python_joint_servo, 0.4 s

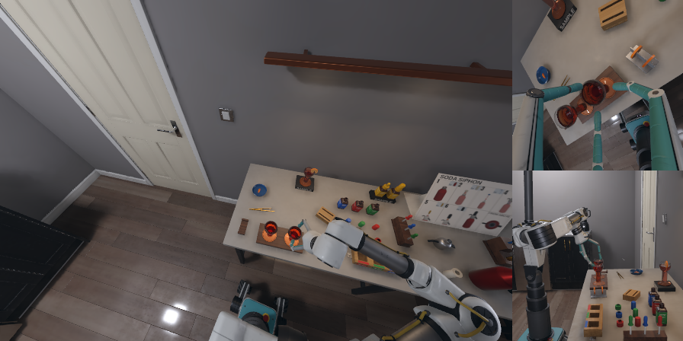R joints 103 54 -79 133 -96 84 57, 440 -85 169, 40 20 -90, -82 -36 -44, 69, tips 0 -41 200, 36 20 199, -36 21 199. Torso joints 283. Base. Camera 129 20 981, 58 21 -78, 34 -94 0
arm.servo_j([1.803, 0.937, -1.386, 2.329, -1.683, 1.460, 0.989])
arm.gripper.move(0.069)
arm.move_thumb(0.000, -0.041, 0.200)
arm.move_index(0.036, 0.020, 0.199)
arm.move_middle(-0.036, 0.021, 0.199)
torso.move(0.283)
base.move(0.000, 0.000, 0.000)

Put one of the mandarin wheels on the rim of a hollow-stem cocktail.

arm.servo_j([1.652, 1.294, -1.362, 2.135, -1.407, 1.361, 0.524])
arm.gripper.move(0.034)
arm.move_thumb(0.000, -0.020, 0.200)
arm.move_index(0.019, 0.011, 0.199)
arm.move_middle(-0.020, 0.011, 0.199)
